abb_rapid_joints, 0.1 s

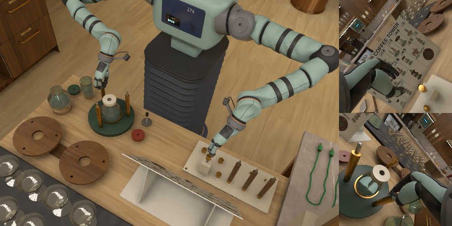R joints 39 67 -64 137 48 -90 109, 364 -194 151, -1 1 -100, 100 4 -1, 0, tips 16 36 101, 15 42 103, 2 50 106. L joints 38 98 -52 123 73 -44 54, 422 361 229, 0 -1 -100, -98 21 0, 30, tips 10 -18 104, 17 -61 106, 3 -61 105. Torso joints 310. Base. Camera 1005 437 1115, -56 -26 -79, -51 85 8
T_ROB_R: MoveAbsJ [39.5,66.7,-64.4,137.3,48.1,-90.2,109.3], vmax, fine, tool0;
T_ROB_R: g_MoveTo 0.0;
T_ROB_R: Set_thumb [15.8,35.8,101.4];
T_ROB_R: Set_index [15.2,42.5,103.1];
T_ROB_R: Set_middle [2.2,50.4,105.8];
T_ROB_L: MoveAbsJ [38.1,97.8,-52.2,123.2,73.4,-43.9,53.7], vmax, fine, tool0;
T_ROB_L: g_MoveTo 30.0;
T_ROB_L: Set_thumb [10.4,-18.0,104.2];
T_ROB_L: Set_index [17.4,-60.5,105.8];
T_ROB_L: Set_middle [3.3,-60.7,105.4];
Set_torso [309.8];
Set_base [0.0,0.0,0.0];

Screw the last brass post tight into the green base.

T_ROB_R: MoveAbsJ [38.6,64.4,-63.5,138.1,50.8,-100.7,119.5], vmax, fine, tool0;
T_ROB_R: Set_thumb [16.3,57.0,90.5];
T_ROB_R: Set_index [16.7,28.4,95.5];
T_ROB_R: Set_middle [4.0,36.6,99.4];
T_ROB_L: MoveAbsJ [38.0,98.3,-52.0,124.1,72.8,-43.9,54.6], vmax, fine, tool0;
T_ROB_L: g_MoveTo 30.1;
T_ROB_L: Set_thumb [10.5,-18.0,104.2];
T_ROB_L: Set_middle [4.1,-61.0,106.0];
Set_base [0.2,-0.1,0.0];
